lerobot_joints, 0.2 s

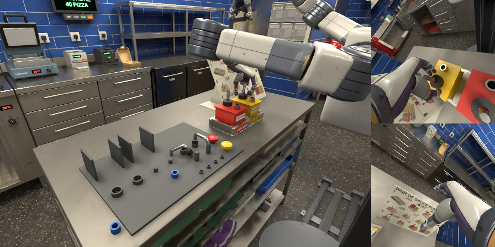R joints 113 24 -69 72 -107 101 -136, 623 -125 445, 0 0 -100, 100 0 0, 96, tips 15 -12 123, 21 106 124, 4 106 125, -13 107 122, -28 104 102. L joints 102 26 -104 92 135 -65 -71, 467 9 136, 0 1 -100, 56 83 1, 47, tips 15 -15 124, 24 -78 125, 6 -78 125, -10 -40 65, -22 -40 58. Torso joints 661. Base. Camera -23 786 421, 67 -59 -45, -66 -75 0
{"right_j1.pos": 113.2, "right_j2.pos": 24.0, "right_j3.pos": -68.5, "right_j4.pos": 72.2, "right_j5.pos": -107.0, "right_j6.pos": 100.7, "right_j7.pos": -135.8, "right_grip.pos": 100, "right_thumb_x.pos": 14.9, "right_thumb_y.pos": -12.0, "right_thumb_z.pos": 123.1, "right_index_x.pos": 21.1, "right_index_y.pos": 105.6, "right_index_z.pos": 124.2, "right_middle_x.pos": 4.0, "right_middle_y.pos": 106.3, "right_middle_z.pos": 125.3, "right_ring_x.pos": -12.5, "right_ring_y.pos": 106.7, "right_ring_z.pos": 121.6, "right_little_x.pos": -28.1, "right_little_y.pos": 104.4, "right_little_z.pos": 102.2, "left_j1.pos": 101.8, "left_j2.pos": 26.4, "left_j3.pos": -104.5, "left_j4.pos": 91.8, "left_j5.pos": 135.4, "left_j6.pos": -65.4, "left_j7.pos": -71.1, "left_grip.pos": 49, "left_thumb_x.pos": 14.9, "left_thumb_y.pos": -15.5, "left_thumb_z.pos": 124.4, "left_index_x.pos": 23.7, "left_index_y.pos": -77.6, "left_index_z.pos": 125.2, "left_middle_x.pos": 6.5, "left_middle_y.pos": -77.7, "left_middle_z.pos": 125.0, "left_ring_x.pos": -9.7, "left_ring_y.pos": -40.5, "left_ring_z.pos": 65.3, "left_little_x.pos": -21.8, "left_little_y.pos": -39.6, "left_little_z.pos": 58.0, "t1.pos": 660.6, "forward.pos": 0.0, "left.pos": 0.0, "turn_left.pos": 0.0}

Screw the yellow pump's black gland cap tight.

{"right_j1.pos": 113.4, "right_j2.pos": 24.0, "right_j3.pos": -68.5, "right_j4.pos": 71.9, "right_j5.pos": -107.0, "right_j6.pos": 100.8, "right_j7.pos": -136.0, "right_grip.pos": 100, "right_thumb_x.pos": 14.9, "right_thumb_y.pos": -12.0, "right_thumb_z.pos": 123.1, "right_index_x.pos": 21.1, "right_index_y.pos": 105.6, "right_index_z.pos": 124.3, "right_middle_x.pos": 3.9, "right_middle_y.pos": 106.3, "right_middle_z.pos": 125.3, "right_ring_x.pos": -12.6, "right_ring_y.pos": 106.7, "right_ring_z.pos": 121.6, "right_little_x.pos": -28.1, "right_little_y.pos": 104.4, "right_little_z.pos": 102.2, "left_j1.pos": 109.6, "left_j2.pos": 31.2, "left_j3.pos": -113.1, "left_j4.pos": 103.6, "left_j5.pos": 128.9, "left_j6.pos": -44.0, "left_j7.pos": -42.9, "left_grip.pos": 36, "left_thumb_x.pos": 14.9, "left_thumb_y.pos": -24.5, "left_thumb_z.pos": 124.4, "left_index_x.pos": 23.7, "left_index_y.pos": -69.1, "left_index_z.pos": 125.2, "left_middle_x.pos": 6.5, "left_middle_y.pos": -69.2, "left_middle_z.pos": 125.0, "left_ring_x.pos": -9.7, "left_ring_y.pos": -40.5, "left_ring_z.pos": 65.5, "left_little_x.pos": -21.4, "left_little_y.pos": -39.3, "left_little_z.pos": 59.1, "t1.pos": 658.5, "forward.pos": 0.0, "left.pos": 0.1, "turn_left.pos": 0.0}
